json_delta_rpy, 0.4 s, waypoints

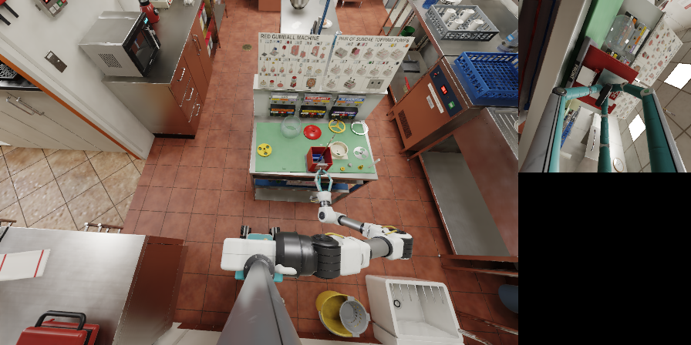R 517 -384 975, 100 2 -2, 2 -3 100, 13, tips 0 -11 199, 10 6 199, -13 7 199. Base. Camera 32 -8 2025, 40 3 -92, 6 -100 -1

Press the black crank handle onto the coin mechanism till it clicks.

{"arm": {"position": {"x": 12.5, "y": 0.5, "z": 0.8}, "rotation": {"roll": 0.5, "pitch": 0.4, "yaw": -0.5}, "grip": 0.00, "thumb": {"thumb_x": 0.0, "thumb_y": 12.4, "thumb_z": -4.2}, "index": {"index_x": -13.4, "index_y": -7.5, "index_z": -4.9}, "middle": {"middle_x": 15.6, "middle_y": -10.4, "middle_z": -6.8}}, "base": {"forward": 0.0, "left": 0.1, "turn_left": 0.0}}
